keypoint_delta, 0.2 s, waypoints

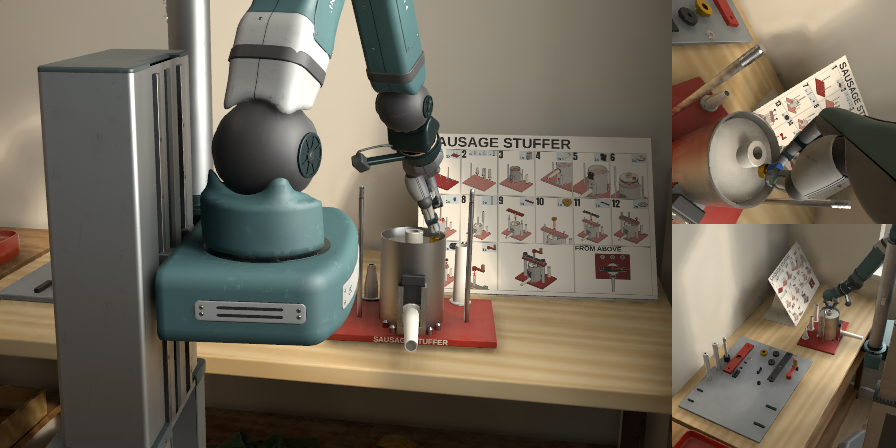R 158 370 1430, 31 95 -3, 11 0 99, 0, tips 17 37 124, 16 59 125, 7 45 63. Base. Camera 1391, 0 25 97, 100 -1 0

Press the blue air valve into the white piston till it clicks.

R500503500500499503499499494t502532484i507467482m500500500 B500500500
